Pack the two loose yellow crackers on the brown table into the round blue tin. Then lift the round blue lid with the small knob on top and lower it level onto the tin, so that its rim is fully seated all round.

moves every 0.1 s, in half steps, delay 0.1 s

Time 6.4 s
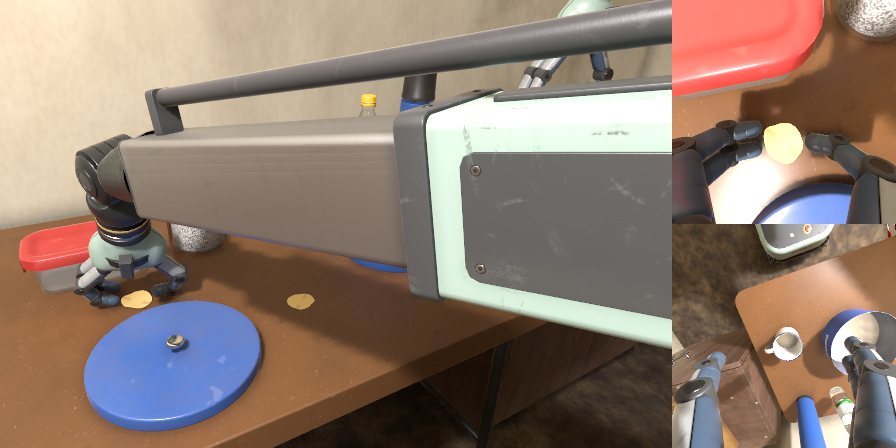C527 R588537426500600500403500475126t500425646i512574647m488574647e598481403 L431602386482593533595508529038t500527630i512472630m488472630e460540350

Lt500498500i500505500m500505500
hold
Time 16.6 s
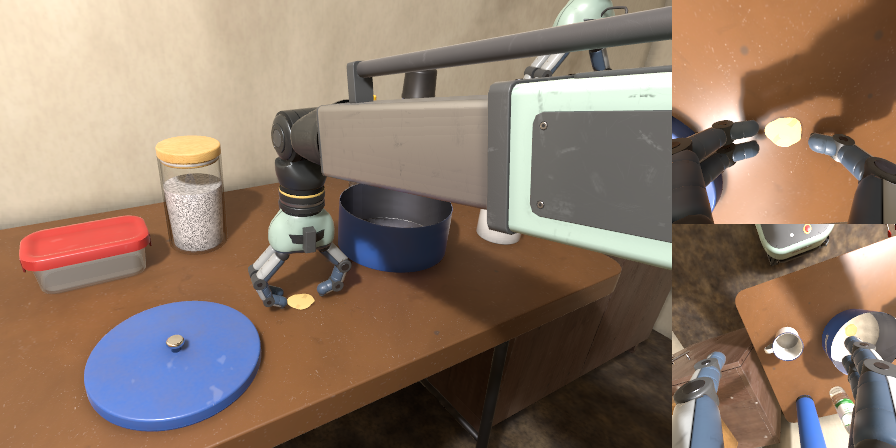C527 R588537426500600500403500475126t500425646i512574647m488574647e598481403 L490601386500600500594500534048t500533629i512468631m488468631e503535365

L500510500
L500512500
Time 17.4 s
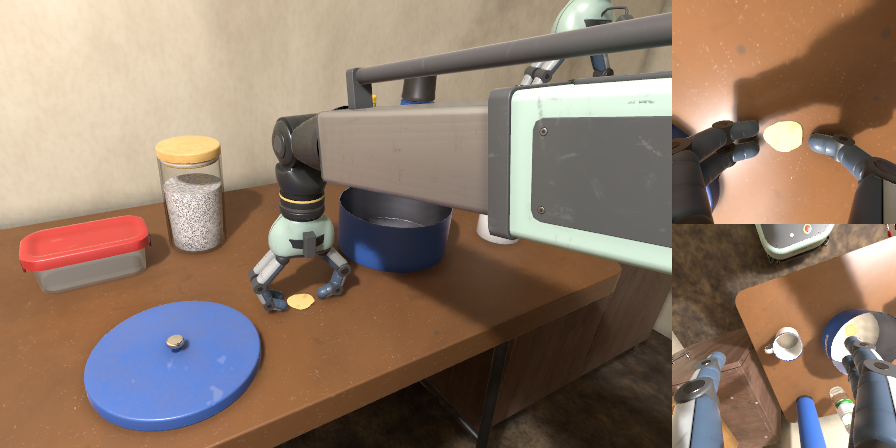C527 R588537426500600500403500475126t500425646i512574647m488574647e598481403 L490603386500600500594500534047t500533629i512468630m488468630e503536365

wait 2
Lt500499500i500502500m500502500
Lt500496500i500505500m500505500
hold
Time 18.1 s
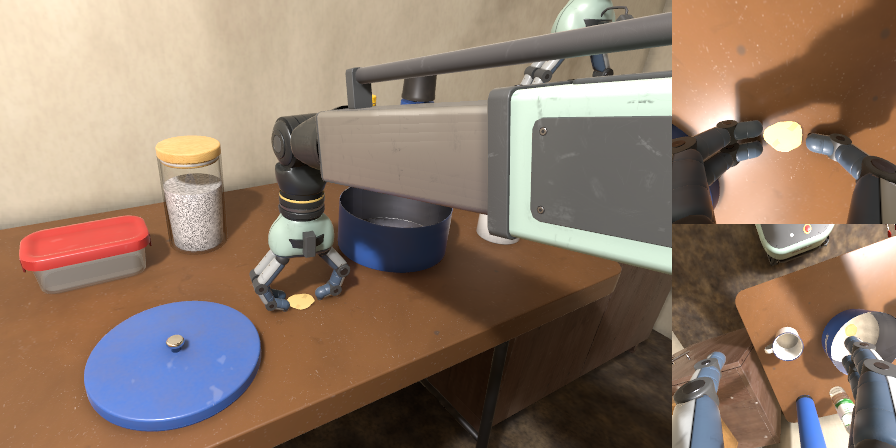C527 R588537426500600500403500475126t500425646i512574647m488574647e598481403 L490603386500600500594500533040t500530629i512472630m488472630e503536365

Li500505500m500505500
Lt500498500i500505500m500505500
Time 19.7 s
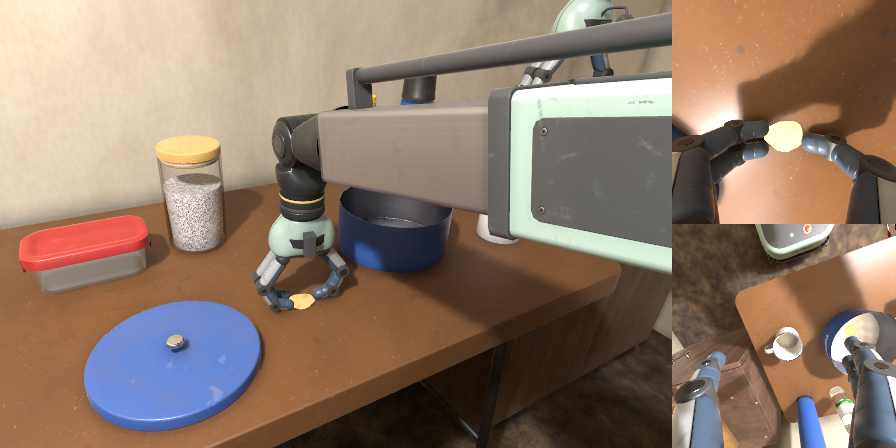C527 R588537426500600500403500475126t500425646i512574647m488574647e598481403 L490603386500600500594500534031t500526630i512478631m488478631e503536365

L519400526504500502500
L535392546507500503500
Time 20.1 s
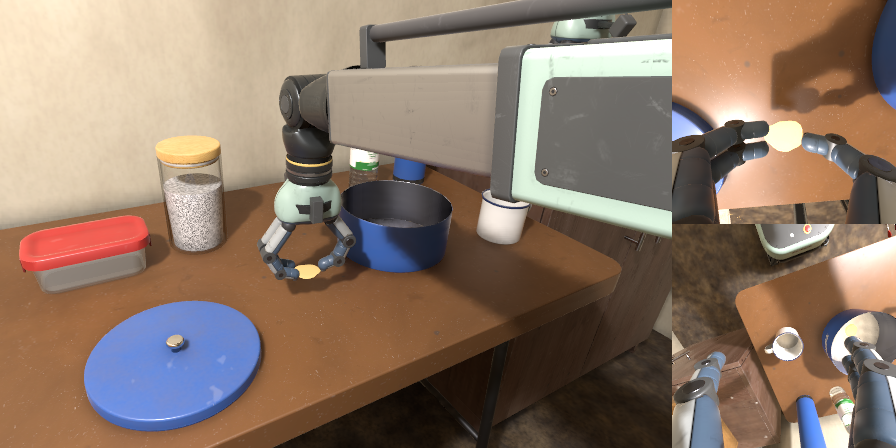C527 R588537426500600500403500475126t500425646i512574647m488574647e598481403 L493590390499600502594500533031t500526630i512478631m488478631e506525367

L573430598514500503500
L579448606515500505500
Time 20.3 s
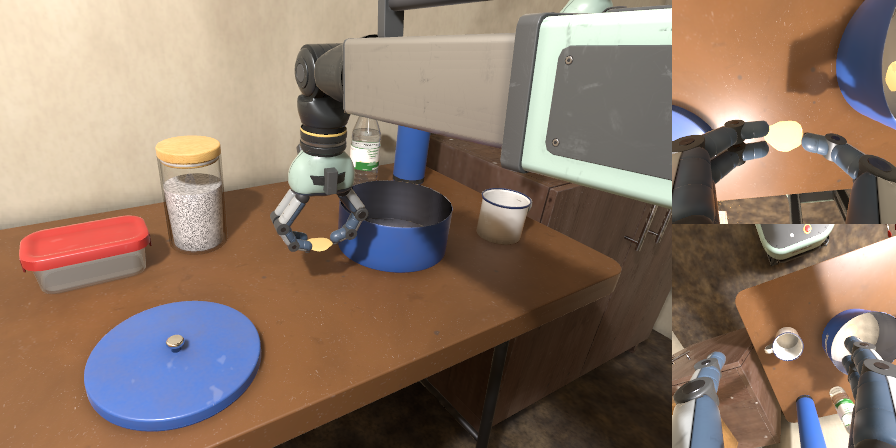C527 R588537426500600500403500475126t500425646i512574647m488574647e598481403 L497582396499600505594499534031t500526630i512478631m488478631e510518371

L581462610517500504500
L582476611517500504500
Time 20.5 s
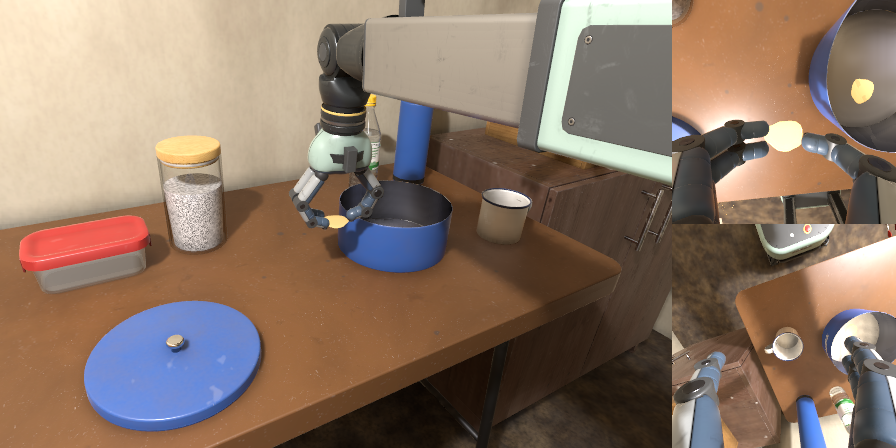C527 R588537426500600500403500475126t500425646i512574647m488574647e598481403 L504577404498600509594499533031t500526630i512478631m488478631e515515376

L582486611517500504500
L582496611517500504500
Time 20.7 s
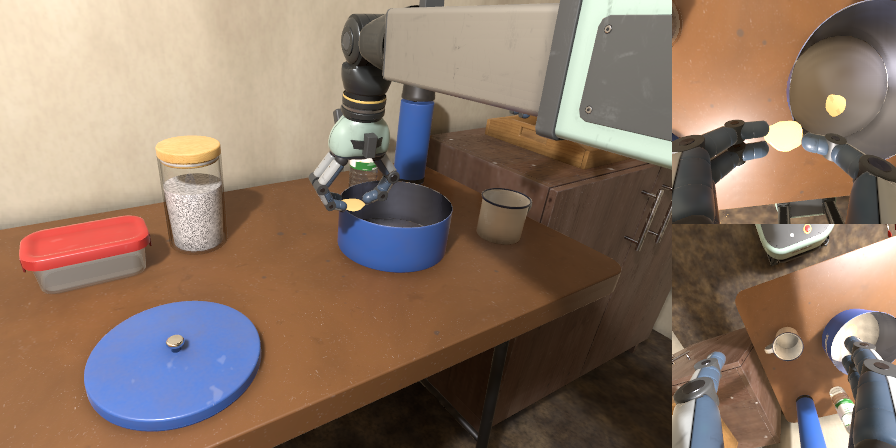C527 R588537426500600500403500475126t500425646i512574647m488574647e598481403 L508575411497599512594499533031t500526630i512478631m488478631e521513382

L579502606517500504500
L568510590514500503500
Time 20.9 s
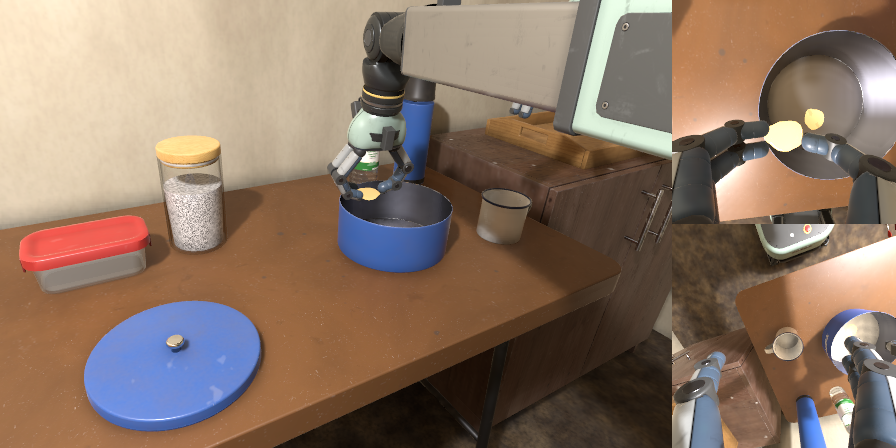C527 R588537426500600500403500475126t500425646i512574647m488574647e598481403 L517574423495598518594499533031t500526630i512478631m488478631e527513388

L554512568511500502500
L532510541508500502500
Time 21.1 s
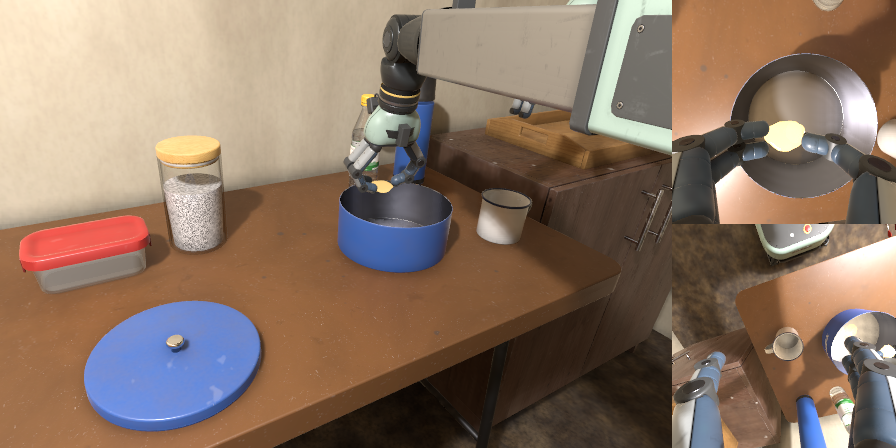C527 R588537426500600500403500475126t500425646i512574647m488574647e598481403 L523575431494598521594498533031t500526630i512478631m488478631e533514394

L515504519
hold
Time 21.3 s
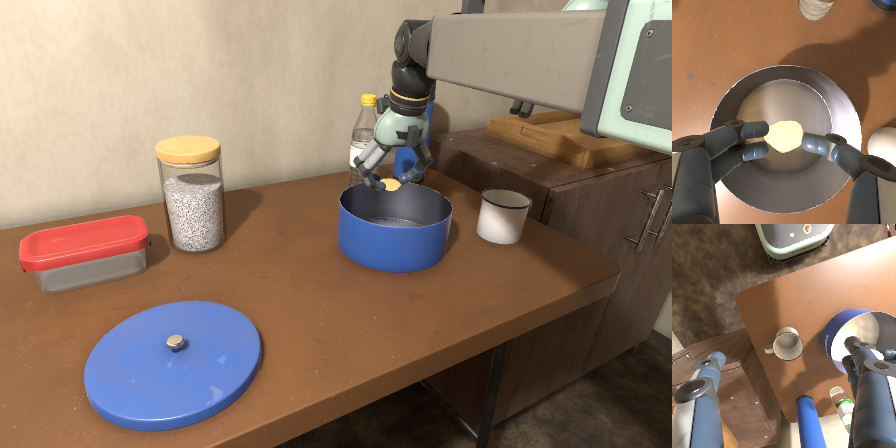C527 R588537426500600500403500475126t500425646i512574647m488574647e598481403 L526576436494597524594498533031t500526630i512478631m488478631e536515397

hold
hold
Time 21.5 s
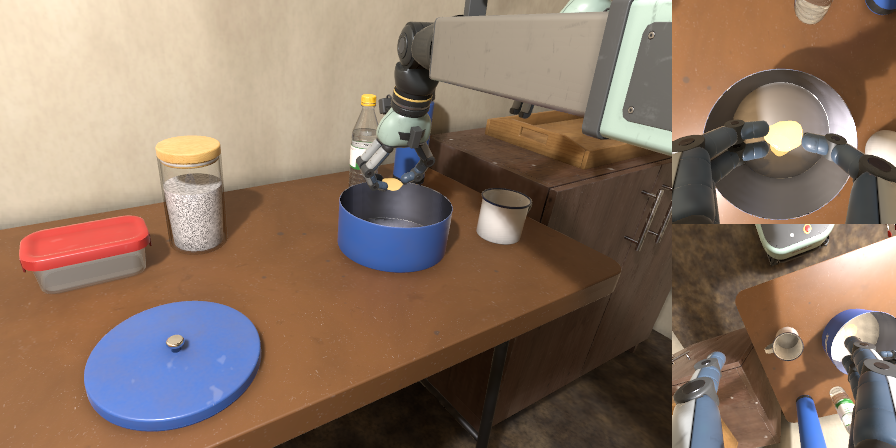C527 R588537426500600500403500475126t500425646i512574647m488574647e598481403 L527576437494597525594498533031t500526630i512478631m488478631e537515397

L500538500
L498576501
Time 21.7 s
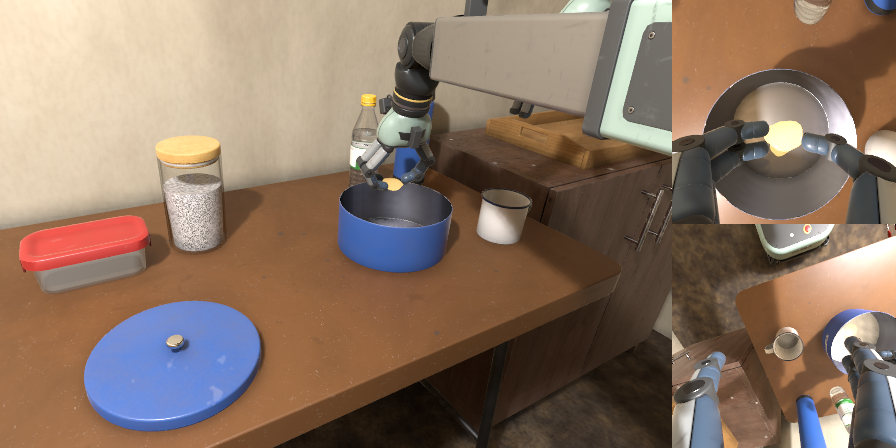C527 R588537426500600500403500475126t500425646i512574647m488574647e598481403 L527576437494597525594498533031t500526630i512478631m488478631e537515397

L498610501
L500616500
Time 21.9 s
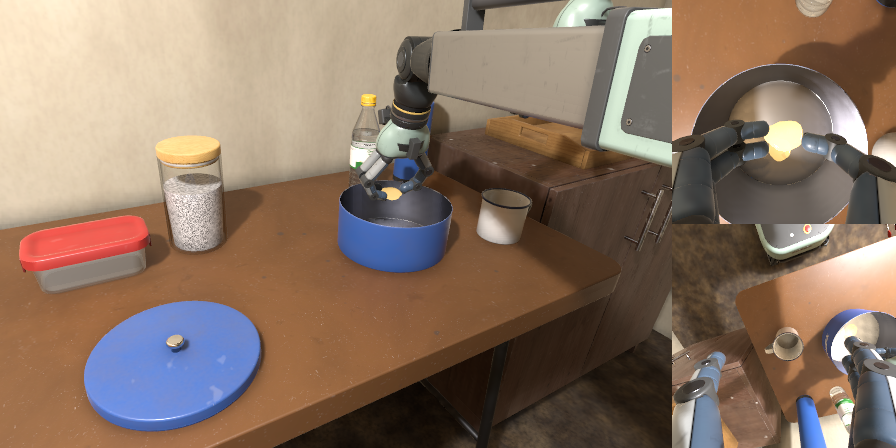C527 R588537426500600500403500475126t500425646i512574647m488574647e598481403 L527583437494597525594498533031t500526630i512478631m488478631e537519397

L499600498
L501578497
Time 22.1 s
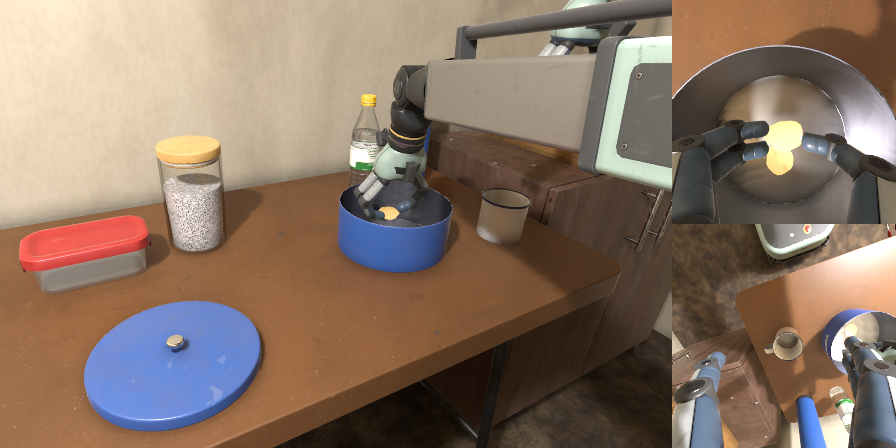C527 R588537426500600500403500475126t500425646i512574647m488574647e598481403 L527593437494597525594498533031t500526630i512478631m488478631e536528398

L499546498
hold
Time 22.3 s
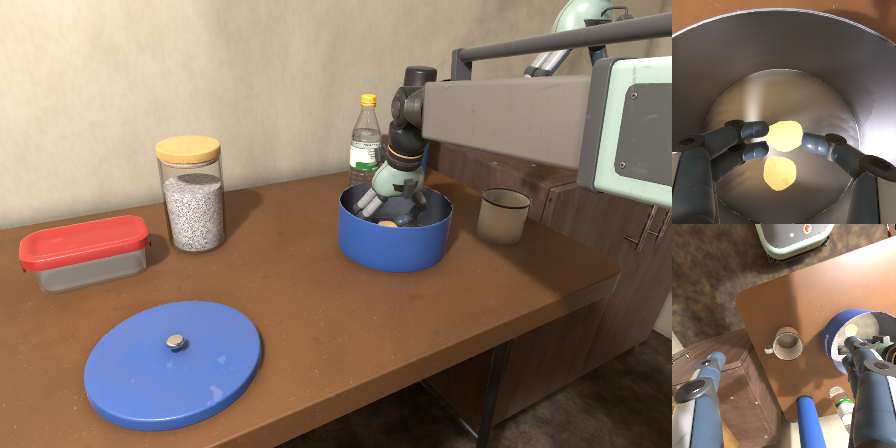C527 R588537426500600500403500475126t500425646i512574647m488574647e598481403 L527599437494597525594498533031t500526630i512478631m488478631e536534398

hold
hold
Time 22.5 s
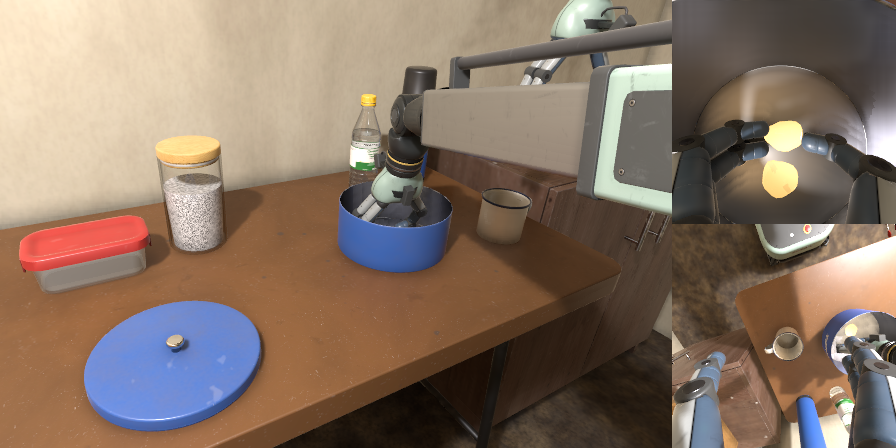C527 R588537426500600500403500475126t500425646i512574647m488574647e598481403 L527601437494597525594498533031t500526630i512478631m488478631e536536398

hold
Lt500498499i500502500m500502500
Lt500499500i500501500m500501500
Lt500502500i500498500m500498500
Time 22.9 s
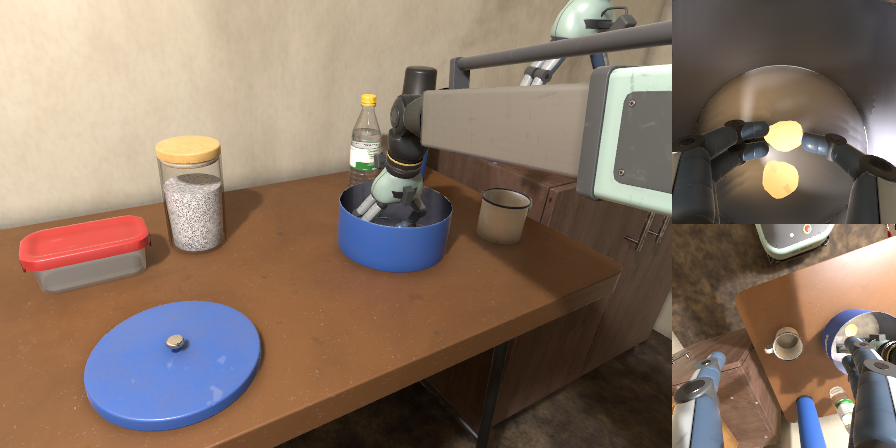C527 R588537426500600500403500475126t500425646i512574647m488574647e598481403 L527601437494597525594498533031t500526630i512478631m488478631e536537398

Lt500505501i500495500m500495500
Lt500509501i500490500m500490500
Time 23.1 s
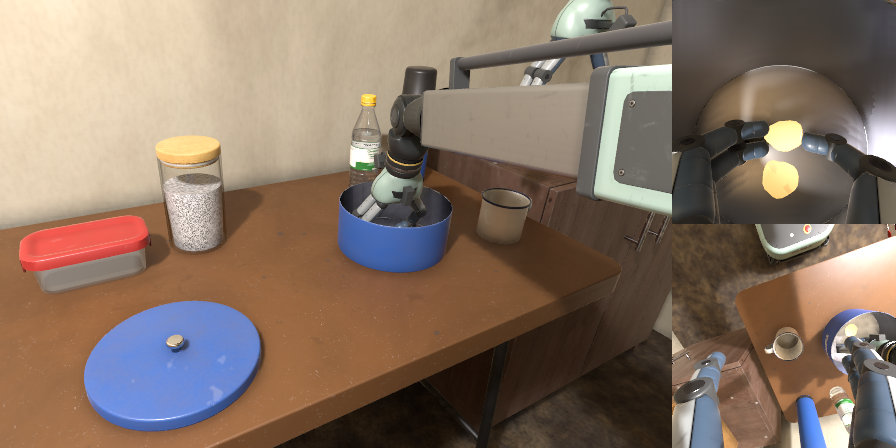C527 R588537426500600500403500475126t500425646i512574647m488574647e598481403 L527601437494597525594498533031t500526630i512478631m488478631e536537398

Lt500506500m500492500
Lm500494500
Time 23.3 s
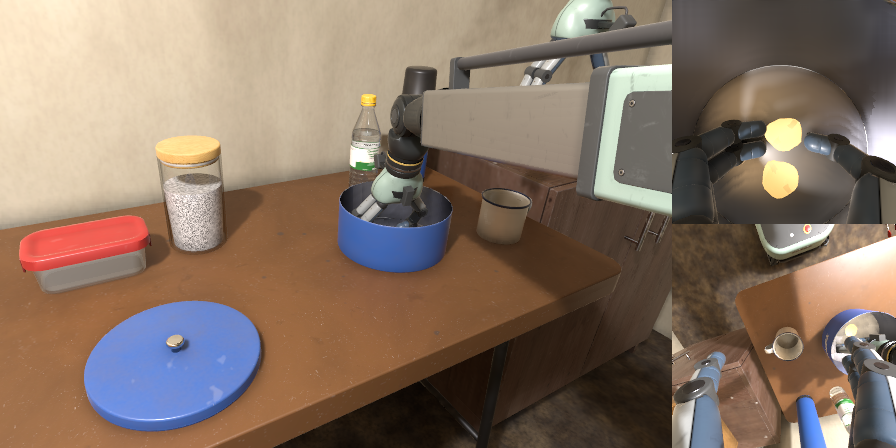C527 R588537426500600500403500475126t500425646i512574647m488574647e598481403 L527601437494597525594498533039t500530630i512474631m488474631e536537398

hold
Lm500497500
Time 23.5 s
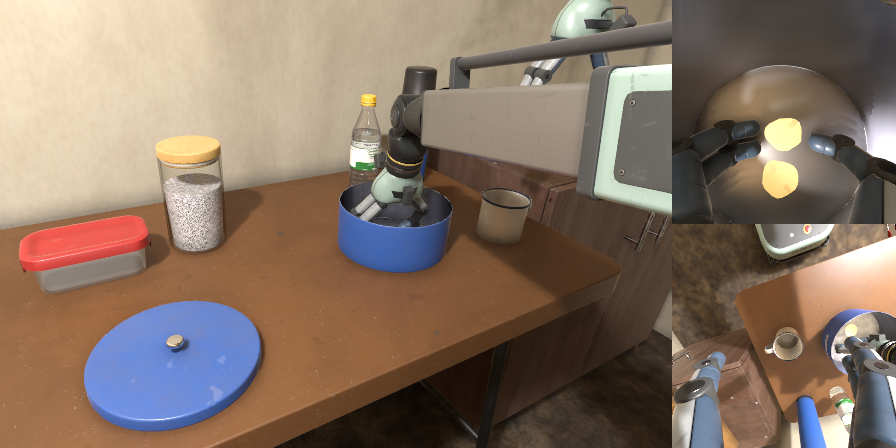C527 R588537426500600500403500475126t500425646i512574647m488574647e598481403 L527601437494597525594498533047t500533630i512469631m488469631e536537398

hold
hold
L500460500t500495500i500505500m500505500
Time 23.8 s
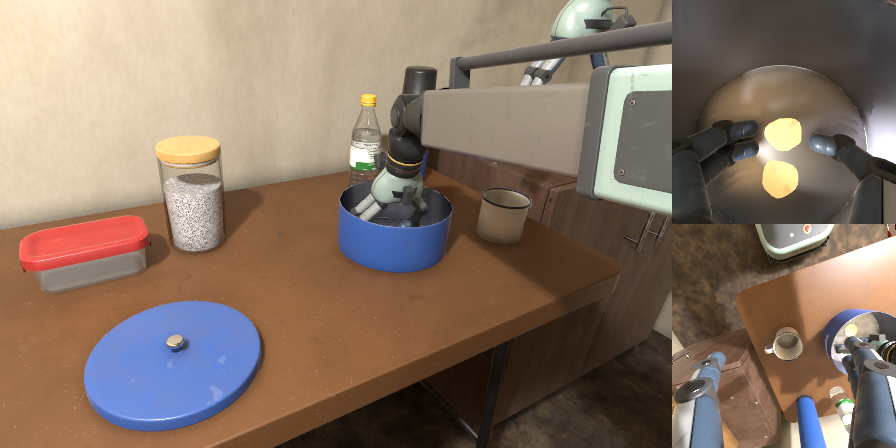C527 R588537426500600500403500475126t500425646i512574647m488574647e598481403 L527601437494597525594498533049t500533630i512468631m488467631e536537398

L499420498
L490386488500498500500
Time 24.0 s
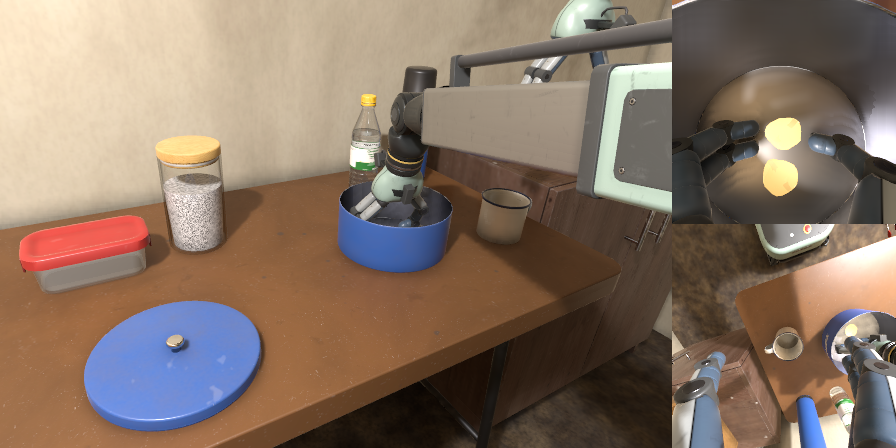C527 R588537426500600500403500475126t500425646i512574647m488574647e598481403 L527599437494597525594498533045t500531630i512470631m488469631e536536398

L476376470499496498500t500498499i500501499m500500499
L452392445496490498500t500496499i500502499m500502499
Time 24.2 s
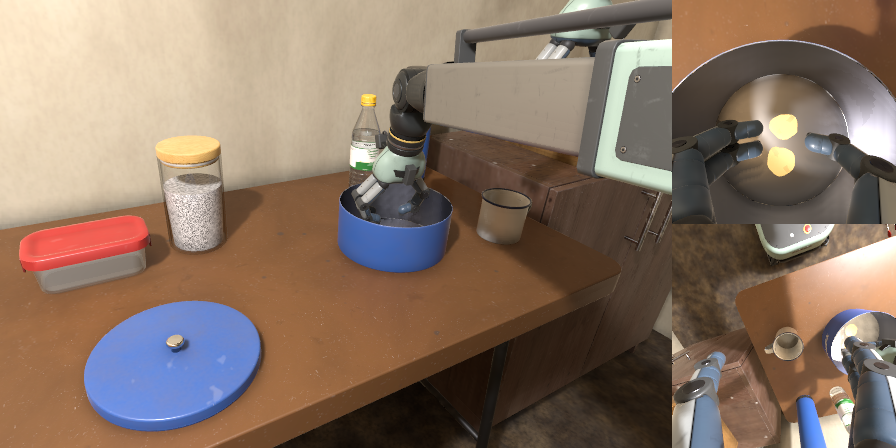C527 R588537426500600500403500475126t500425646i512574647m488574647e598481403 L526589436493597525594498534040t500529630i512472631m488472631e536529397

L434412424495486496500t500500499i500501500m500501500
L418438408495484496500t500499500i500502500m500502500
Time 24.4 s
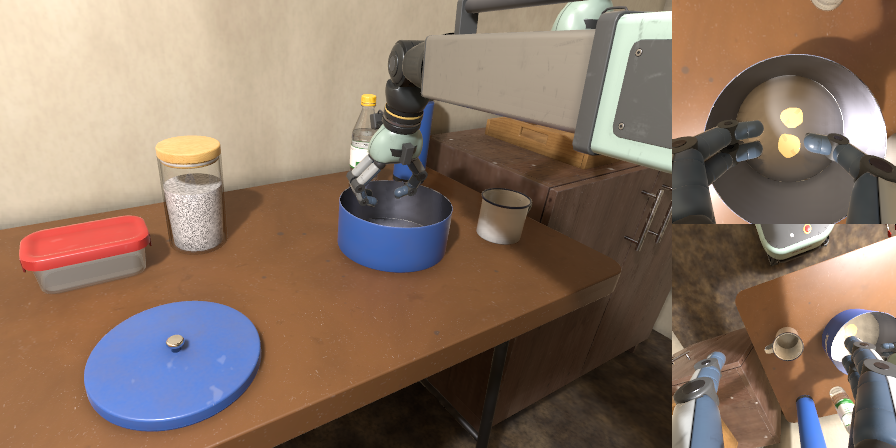C527 R588537426500600500403500475126t500425646i512574647m488574647e598481403 L522580432493597524593497536038t500527629i512473630m488472630e534520394

L411458400495482496500t500498499i500503499m500503499
L406474396493482497500m500502499
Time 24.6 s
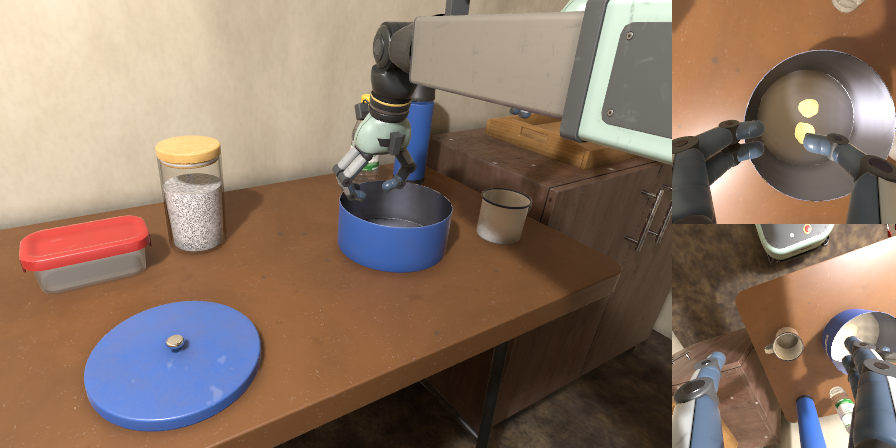C527 R588537426500600499403500475126t500425646i512574647m488574647e598481403 L516576424494597522591497541037t500528629i512474630m488473630e529515388

L405486395493480497500t500501500i500500501m500500501
L404496393493480497500t500501501i500499501m500500501
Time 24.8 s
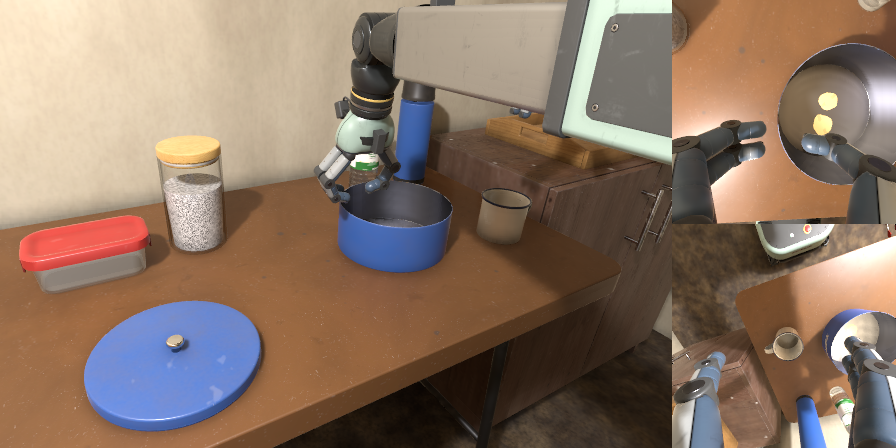C527 R588537426500600500403500475126t500425646i512574647m488574647e598481403 L508574416493598521589496545034t500526628i512475630m488474629e523513381

L406502392494480499500
L406508392494480499500
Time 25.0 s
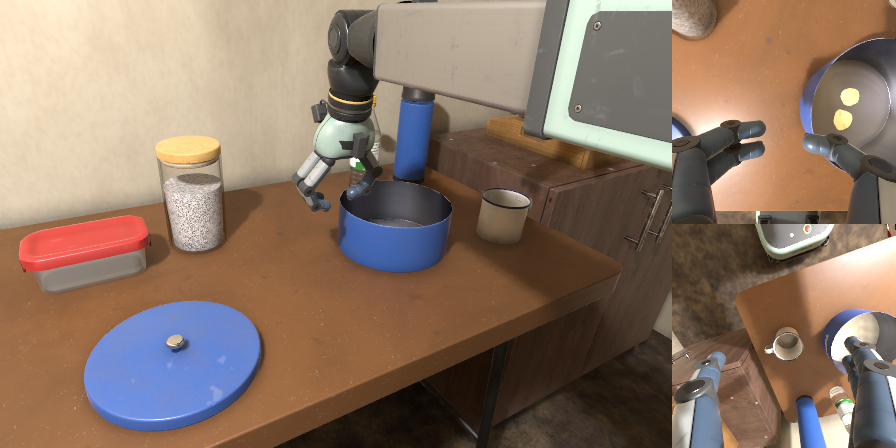C527 R588537426500600500403500475126t500425646i512574647m488574647e598481403 L500573407493598519586496550036t500527629i512475631m488474630e517512375

L406514392494480499500
L407518394493480497500
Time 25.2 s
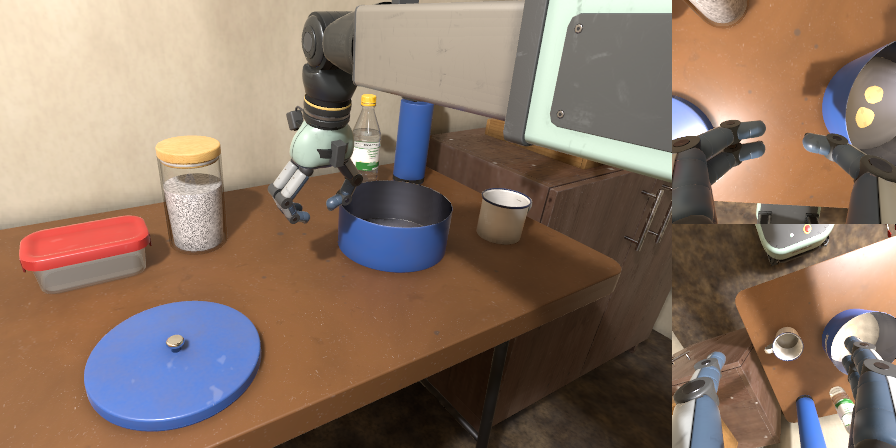C527 R588537426500600500403500475126t500425646i512574647m488574647e598481403 L493574398493598517583497555036t500527629i512474631m488474630e511512368

L407522394493480497500
L408524395494480499500
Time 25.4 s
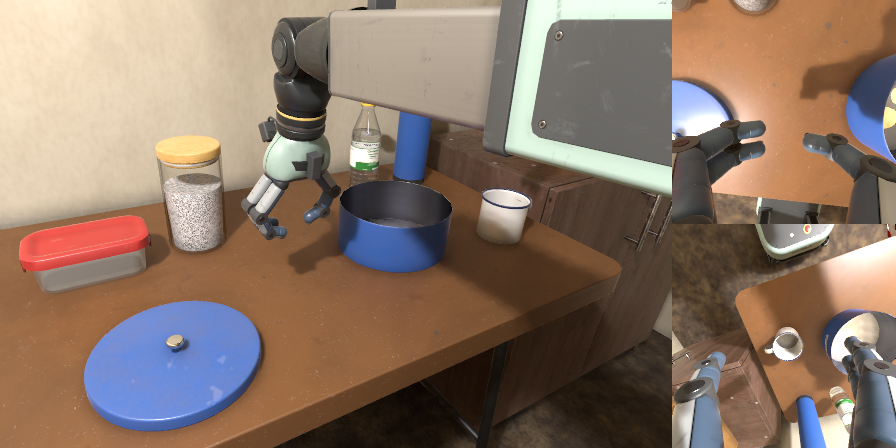C527 R588537426500600500403500475126t500425646i512574647m488574647e598481403 L485576390493599515580497560036t500527629i512474631m488474630e505513361

L408528395493480500500
L408532395493482500500
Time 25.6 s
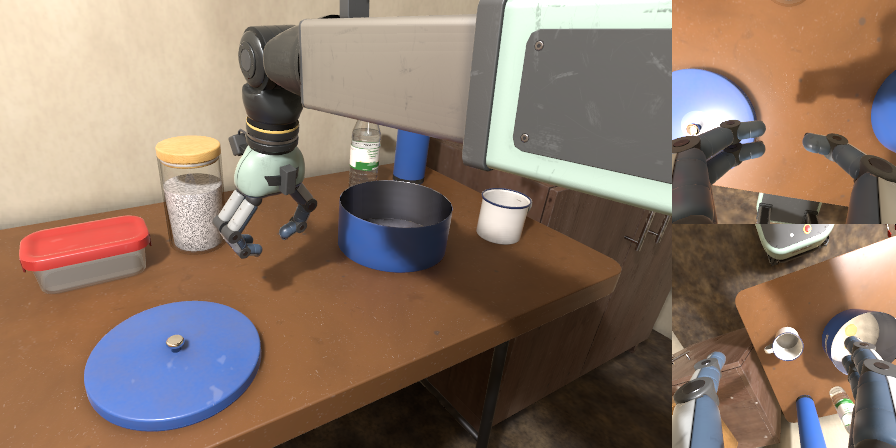C527 R588537426500600500403500475126t500425646i512574647m488574647e598481403 L477578381492599513577497564036t500527629i512474631m488474630e498515355

L409538397493482500500
L411542400494482499500
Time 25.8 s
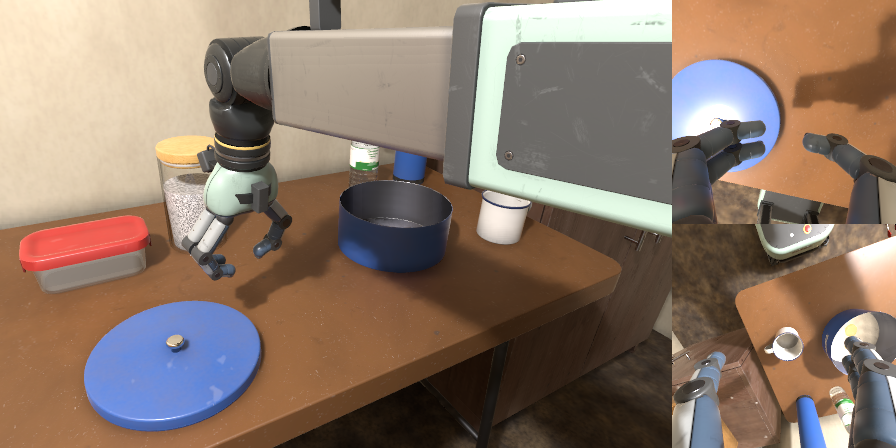C527 R588537426500600500403500475126t500425646i512574647m488574647e598481403 L470581373492599511573498568036t500527629i512474631m488474630e493517349

L418546408496482501500
L435548425496486501500
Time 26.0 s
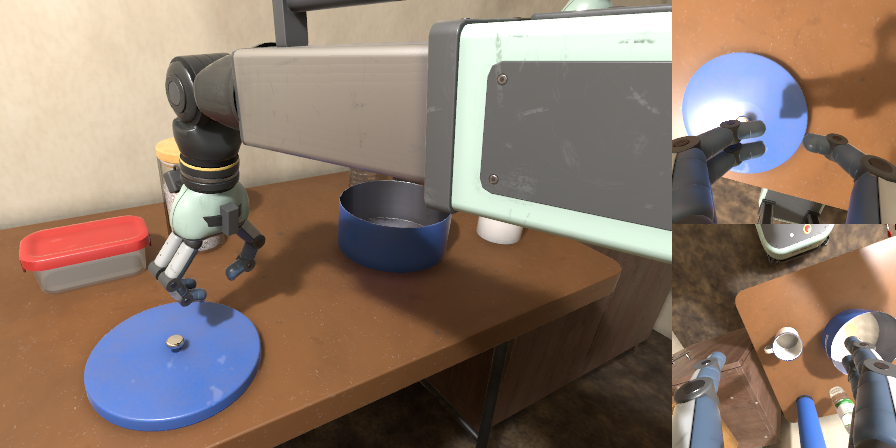C527 R588537426500600500403500475126t500425646i512574647m488574647e598481403 L463584365492599509570499572036t500527629i512474631m488474630e487520343

L452544445498490501500
L472532468498494501500
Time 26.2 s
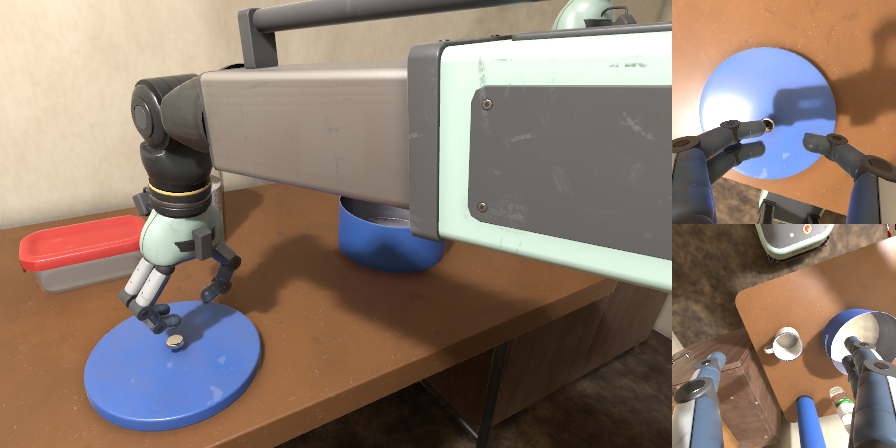C527 R588537426500600500403500475126t500425646i512574647m488574647e598481403 L457588358492599508567500575036t500527629i512474631m488474630e482523338

hold
hold
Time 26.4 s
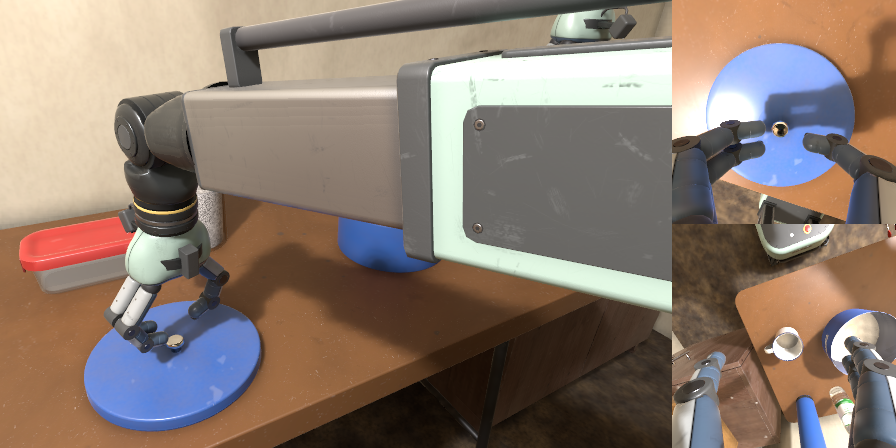C527 R588537426500600500403500475126t500425646i512574647m488574647e598481403 L455591356491599508565500576036t500527629i512474631m488474630e479526335

hold
hold
L500514500t500496500i500504500m500504500
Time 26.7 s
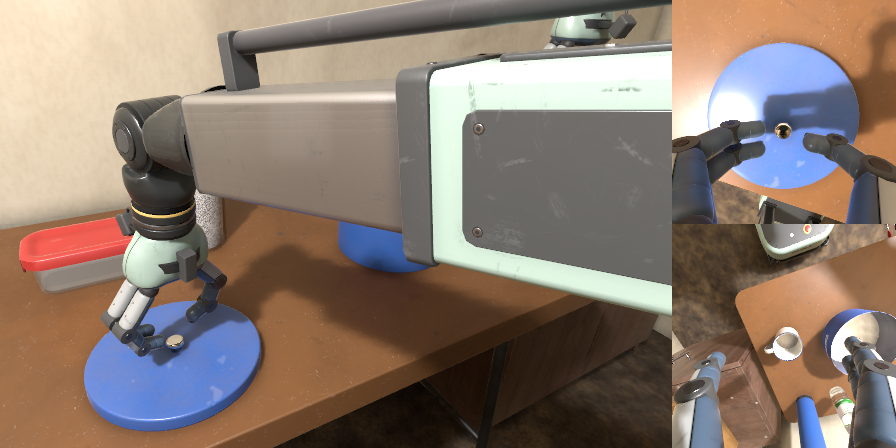C527 R588537426500600500403500475126t500425646i512574647m488574647e598481403 L454592355491599507565500576036t500527629i512474631m488474630e479526335

L500532500t500497499i500502499m500502499
L500540500t500496500i500504500m500504500
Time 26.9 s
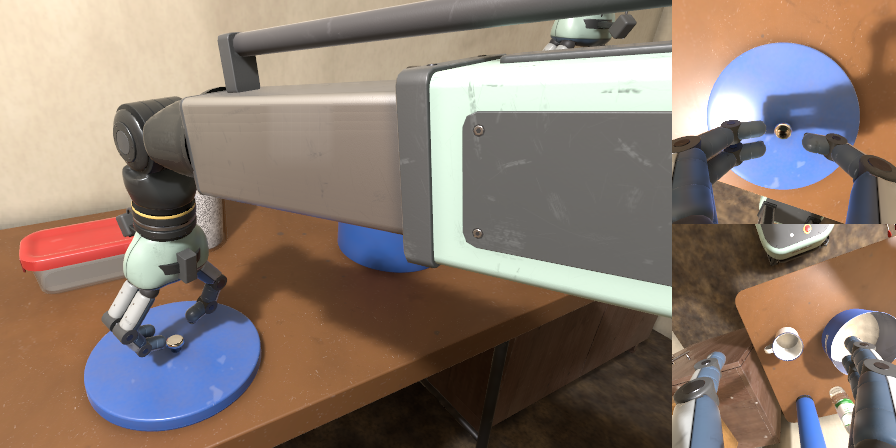C527 R588537426500600500403500475126t500425646i512574647m488574647e598481403 L454593355491599507565500576033t500525629i512476631m488476630e479527335

L500536500t500499500i500501500m500501500
L500522500t500499501i500502501m500502501
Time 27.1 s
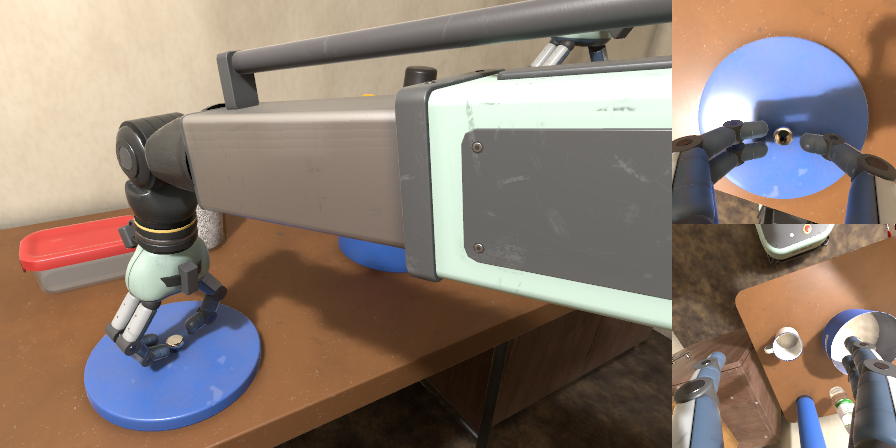C527 R588537426500600500403500475126t500425646i512574647m488574647e598481403 L454596355491599507565500576029t500524629i512477630m488477630e479530335

Lt500500499i500501500m500501500
Lt500501500i500501500m500500501
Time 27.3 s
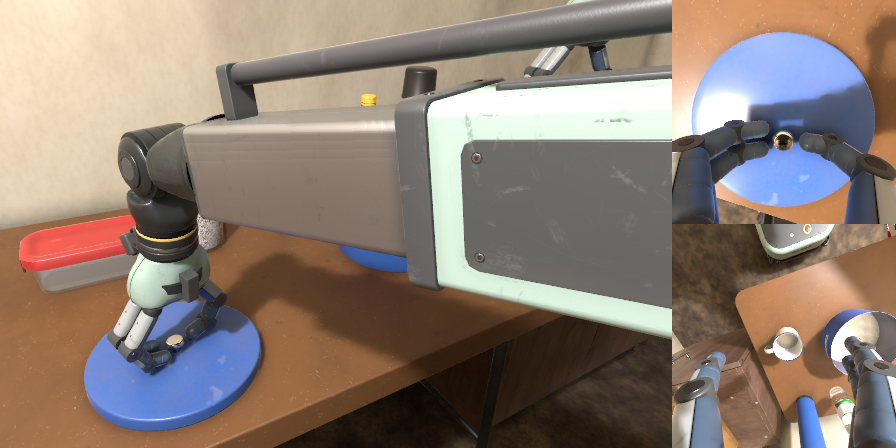C527 R588537426500600500403500475126t500425646i512574647m488574647e598481403 L454598355491599507565500576028t500523630i512478631m488478631e478532335

Lt500499499i500502499m500502499
Lt500499501i500501500m500501500
Li500499500
Lt500495500i500505500m500504500
Lt500495500m500504501
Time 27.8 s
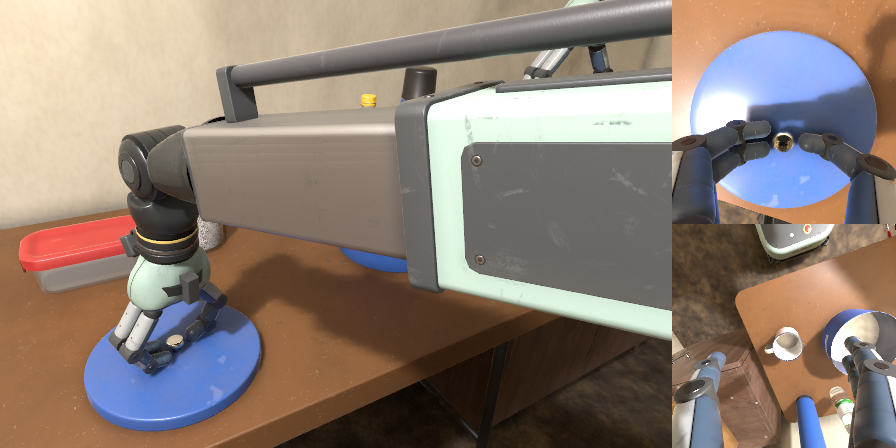C527 R588537426500600500403500475126t500425646i512574647m488574647e598481403 L454599355491599507565500576027t500523630i512479630m488479630e478532335

Lm500504501
Lt500497500i500505500m500504500
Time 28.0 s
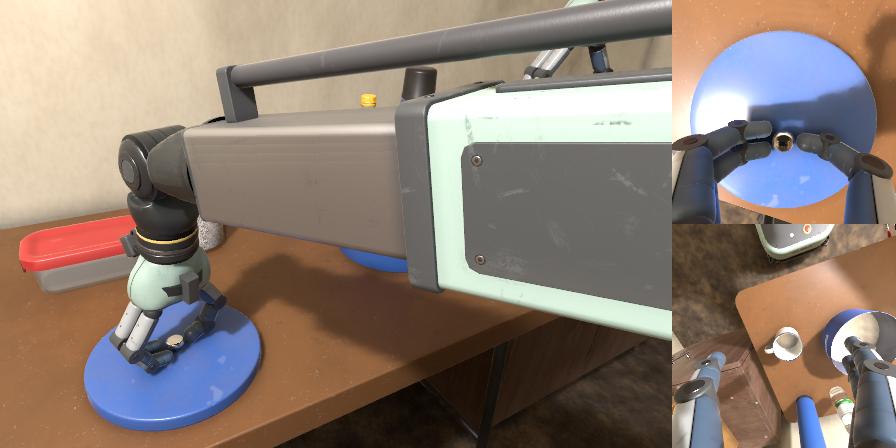C527 R588537426500600500403500475126t500425646i512574647m488574647e598481403 L454599355491599507565500576021t500520629i512482630m488481630e478532335

Lt500502500i500505500m500505500
Li500505500m500505500
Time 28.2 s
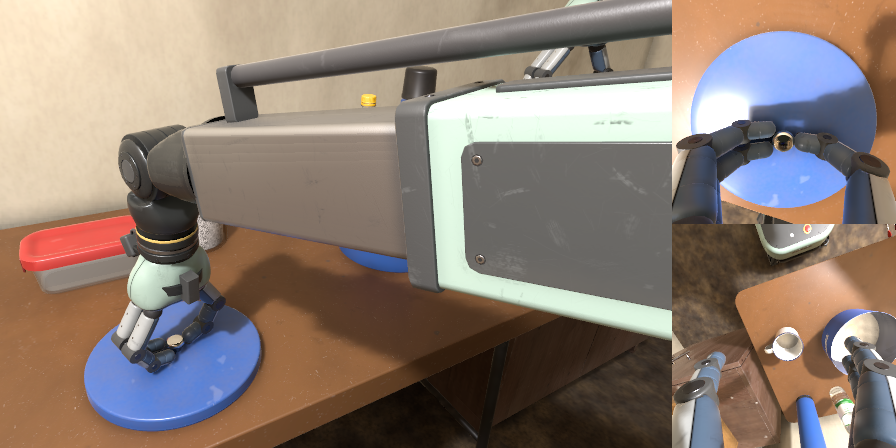C527 R588537426500600500403500475126t500425646i512574647m488574647e598481403 L454598355491599507565500576018t500518630i512484630m488483631e478532335

Li500499500m500505500
Li500498500m500505500
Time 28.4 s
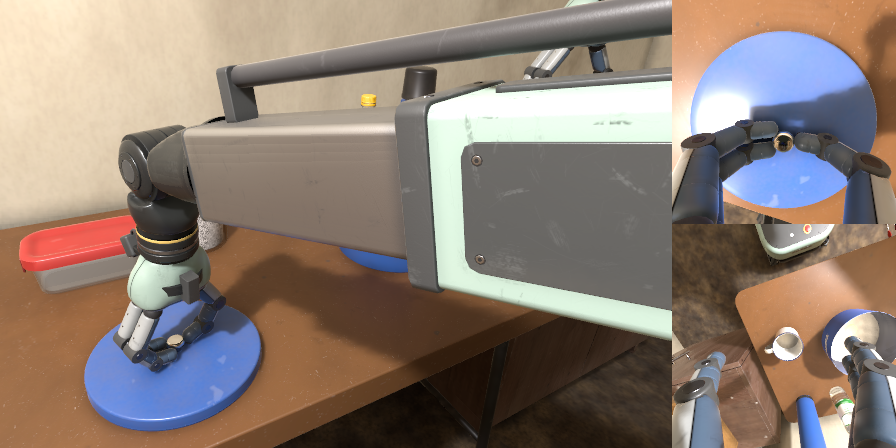C527 R588537426500600500403500475126t500425646i512574647m488574647e598481403 L454599355491599507565500576016t500519630i512487631m488486630e478532335

Li500498500m500505500
Lm500505500
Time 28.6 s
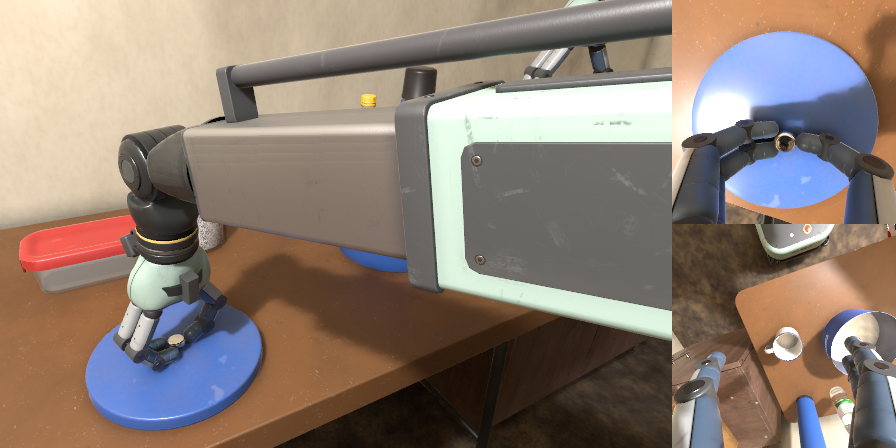C527 R588537426500600500403500475126t500425646i512574647m488574647e598481403 L454599355491599507565500576016t500520630i512486631m488488630e478532335

Lt500496499i500502499m500500499
Lt500493497i500504498m500501498
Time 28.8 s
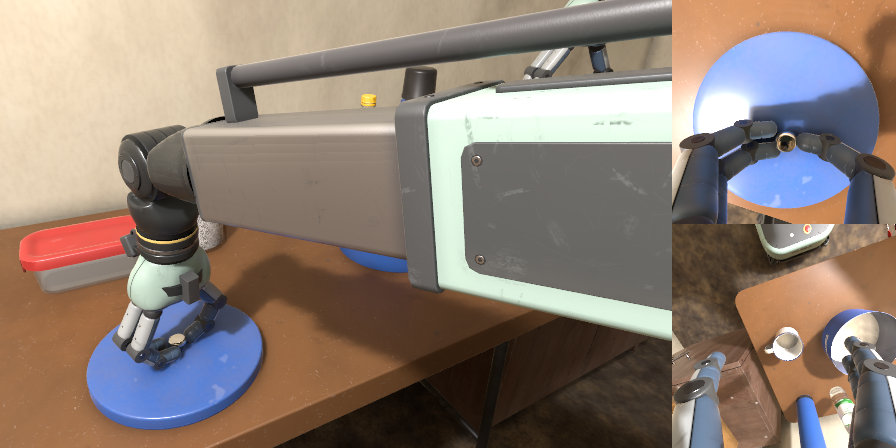C527 R588537426500600500403500475126t500425646i512574647m488574647e598481403 L454599355491599507565500576016t500521630i512485631m488491631e478532335

Lt500491496i500506497m500502497
Lt500493497m500504498
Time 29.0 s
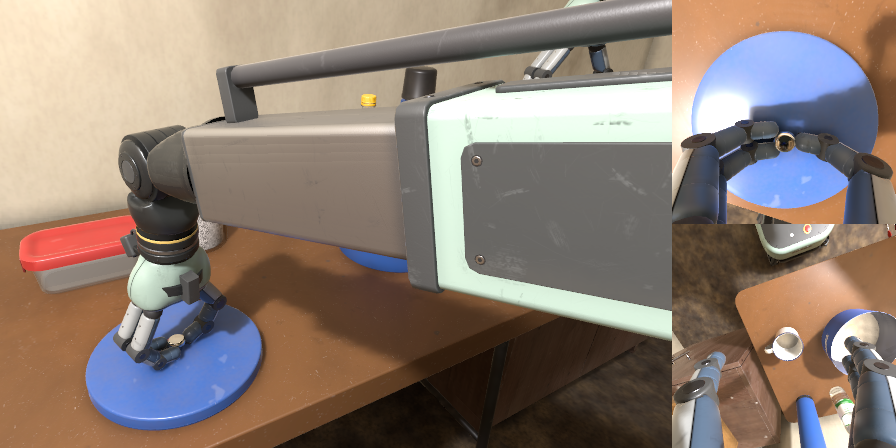C527 R588537426500600500403500475126t500425646i512574647m488574647e598481403 L454599355491599507565500576013t500518629i512487630m488489630e478532335

Lm500506498
Lt500495498i500504499m500505498
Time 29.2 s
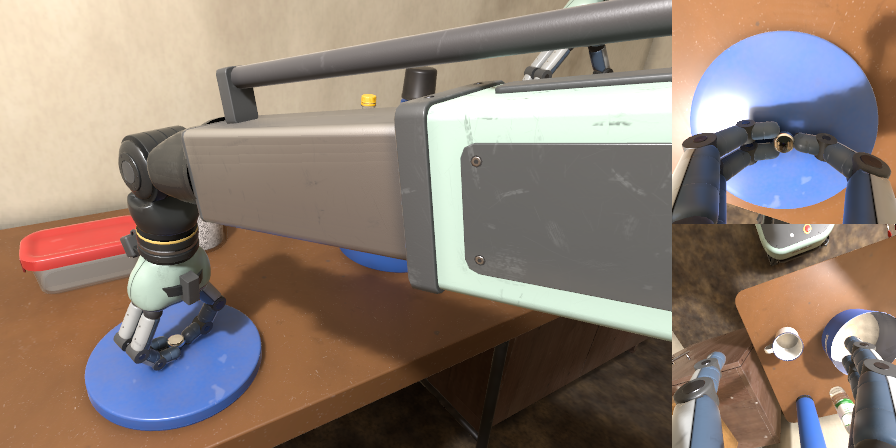C527 R588537426500600500403500475126t500425646i512574647m488574647e598481403 L454599355491599507565500576012t500517629i512488629m488489630e478532335

Lt500496499i500503500m500504499
hold
